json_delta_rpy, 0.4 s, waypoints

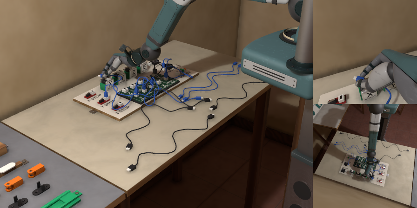R 749 267 79, 33 66 -68, 90 -43 2, 2, tips 16 33 125, 16 56 125, 7 45 65. Base. Camera -654 1175 867, 67 -56 -49, -64 -76 -1

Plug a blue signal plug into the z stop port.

{"arm": {"position": {"x": 0.3, "y": 0.9, "z": -13.6}, "rotation": {"roll": 0.1, "pitch": -0.1, "yaw": 0.1}, "grip": 0.00, "thumb": {"thumb_x": 0.2, "thumb_y": 9.2, "thumb_z": -2.5}, "index": {"index_x": 1.1, "index_y": -7.9, "index_z": -2.5}, "middle": {"middle_x": 0.0, "middle_y": 0.0, "middle_z": 0.5}}}
